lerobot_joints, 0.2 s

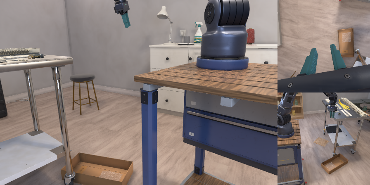R joints 40 22 53 119 -39 62 8, 695 -100 1038, -7 -30 -95, -47 85 -24, 31. Camera -144 775 966, 63 -73 -27, -76 -65 -2
{"j1.pos": 40.0, "j2.pos": 22.1, "j3.pos": 53.3, "j4.pos": 118.9, "j5.pos": -39.2, "j6.pos": 62.4, "j7.pos": 8.1, "grip.pos": 28}

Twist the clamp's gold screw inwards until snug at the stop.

{"j1.pos": 29.1, "j2.pos": 27.7, "j3.pos": 51.7, "j4.pos": 113.8, "j5.pos": -44.6, "j6.pos": 69.3, "j7.pos": 10.4, "grip.pos": 28}
